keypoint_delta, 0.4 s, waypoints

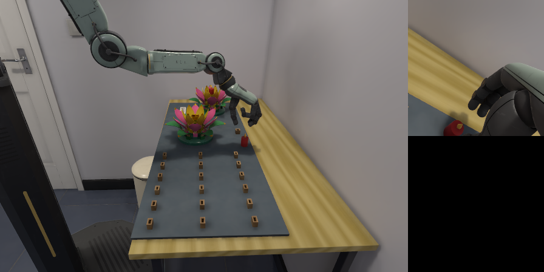R 161 388 856, 2 100 -2, 100 -2 -7, 39, tips 19 27 149, 31 85 150, 9 85 150, -13 49 80. Base. Camera 509, 0 47 88, 100 0 0

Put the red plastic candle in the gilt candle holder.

R507526498507502500516496511t500500500i500499500r500500500 B500500500
